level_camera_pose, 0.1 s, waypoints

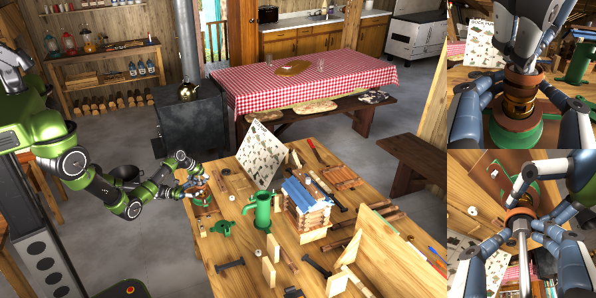R -196 1035 1325, 7 93 37, -98 -1 20, 31, tips 0 -24 144, 12 24 145, -12 24 146. L -204 1081 1326, 95 0 32, 32 -1 -95, 50, tips 0 35 145, 12 -31 146, -12 -33 147. Base. Camera 1190, -4 54 84, 100 7 0
R451759581507593537402499520031t500500500i500500500m500500500 L449770582595500532532499405050t500500500i500500500m500500500 B500500500

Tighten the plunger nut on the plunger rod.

R451759581487593536406500466032i500504501 L449770582595500532532500405035t500484497i500509498m500512498 B500499501
